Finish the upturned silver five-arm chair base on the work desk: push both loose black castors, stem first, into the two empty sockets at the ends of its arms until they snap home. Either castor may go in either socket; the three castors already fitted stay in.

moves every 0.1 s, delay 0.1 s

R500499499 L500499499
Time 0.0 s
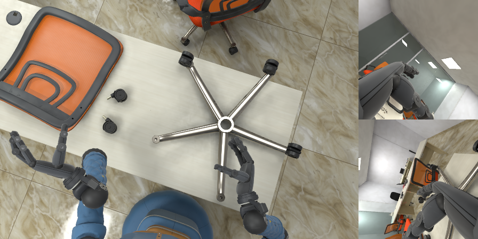C581 R539735259426488567557542571096t517487622i529606624m506607625r482607621e592795182 L412688273483487598591535521096t517513622i529394624m506393625r482393621e422774254

L500498498
L499497498502499500500
L497495496504498499500
L494492495506497499500
L493489493508496499500
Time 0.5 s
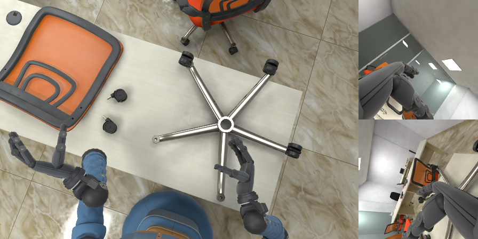C581 R539735259426488567557542571096t517487622i529606624m506607625r482607621e592795182 L411687272481485597591534523096t517513622i529394624m506393625r482393621e422774254

L491487492510495499500e498504498
L491484490512494500500e498504498
L491483487515493501500e496504497
L491481485517492502500e494505498
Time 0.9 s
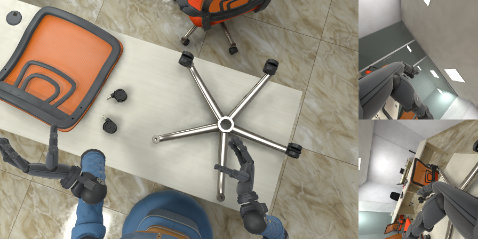C581 R539735259426488567557542571096t517487622i529606624m506607625r482607621e592795182 L407680268473468591589528537096t517513622i529394623m506393625r482393621e420775254

L492479483518492503500e493504497
L495477481519491505500e492504497
L499477479521491508500e492505496
L504477480521492511500e492506496
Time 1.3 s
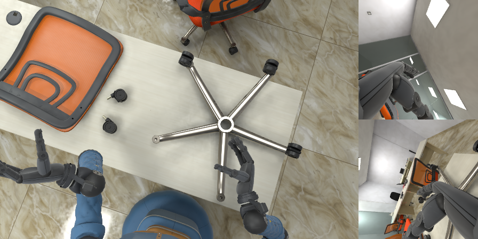C581 R539735259426488567557542571096t517487622i529606624m506607625r482607621e592795182 L404672261465446577583521552096t517513622i529394623m506393625r482393621e417776253

L509477481520493514500e491504497
L515478483519493517500e490504496
L522480487517494520500e490504496
L528481491514495524500e489504495
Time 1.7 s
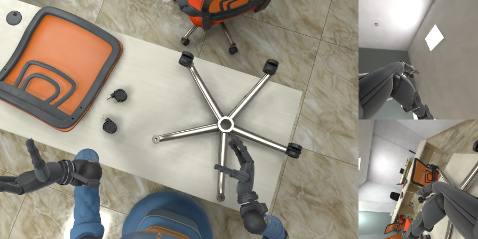C581 R539735259427488567557542571096t517487622i529606624m506607625r482607621e592795182 L409660252474417549570519569096t517513622i529394623m506393625r482393621e413777251

L533485498510496527500e489504495
L538489507506497528500e488503495
L541494518501498530500e488503495
L541499528496499531500e487503495
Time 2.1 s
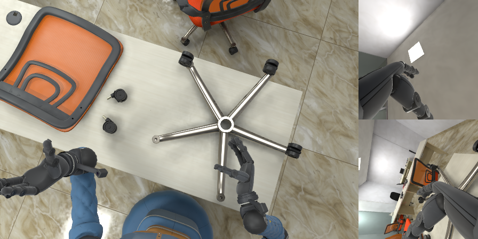C581 R539735259426488567557542571096t517487622i529606624m506607625r482607621e592795182 L426654253508407537555535576096t517513622i529394623m506393625r482393621e408779250

L538506538489500530500e486502494
L534513547483500528500e486502494
L528520555479500526500e486502494
L519527562474500522500
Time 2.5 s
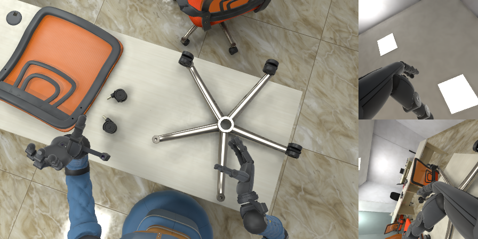C581 R539735259426488567557542571096t517487622i529606624m506607625r482607621e592795182 L442658269542424550534564569096t517513622i529394623m506393625r482393621e404779248

L510533566469498518500e487501494
L502540567466497514500e489501494
L497548566464496510500e491502494
L497557562463494507500e493502495
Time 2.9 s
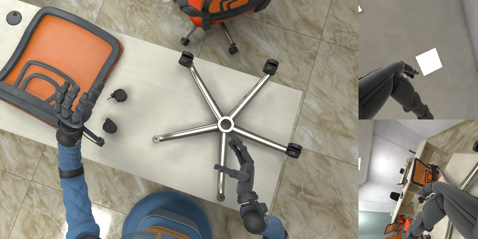C581 R539735259426488567557542571096t517487622i529606624m506607625r482607621e592795182 L448675300557468576511594532096t517513622i529394623m506393625r482393621e398780245

L501566556463493506500e495503496
L505573548463493506500e498504497
L509579539464494507500e500504498
R500498498 L511582529466493508500e501504498
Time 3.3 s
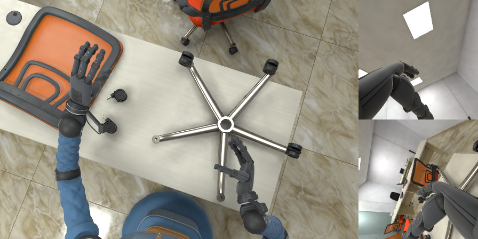C581 R539735260427488567557542570096t517487622i529606624m506607625r482607621e592795182 L448710328549526583499596471096t517513622i529394623m506393625r482393621e396782243

L509582520468492508500e502504498
L505579512470491508500e502504498
L500575506472490508500e502504499
L496570500474488507500e502504499
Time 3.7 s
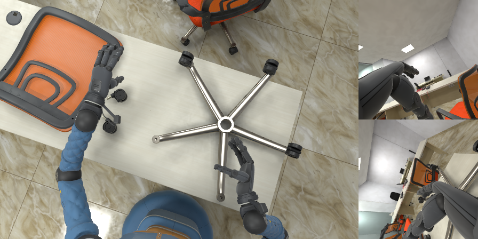C581 R539735259427488567557542571096t517487622i529606624m506607625r482607621e592795182 L451744336536564568495574433096t517513622i529394623m506393625r482393621e396784242

L493563496477488507500e502504498
L490555492480489507500e502503498
L489549490483489507500e502503499
L489542489485489507500e502503500
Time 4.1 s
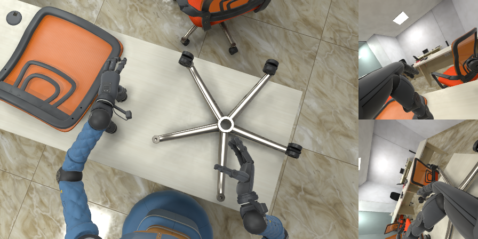C581 R539735259426488567557542571096t517487622i529606624m506607625r482607621e592795182 L447774334517587546503546411096t517513622i529394623m506393625r482393621e396786240

L489536488487490506500e503502500
L490529489489491505500e503502500
L491523489491492505500e503501500
L492518491493493504500e503501501
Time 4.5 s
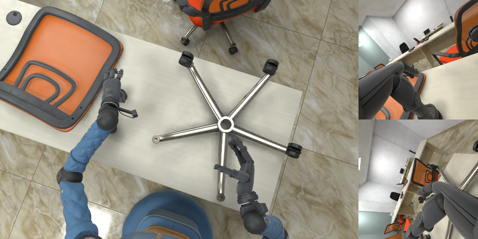C581 R539735259426488567557542571096t517487622i529606624m506607625r482607621e592795182 L441793329502596527515527405096t517513622i529394623m506393625r482393621e396787239

L494513492495495503500e502501501
L496508494497497502500
L498503497498498501500
hold
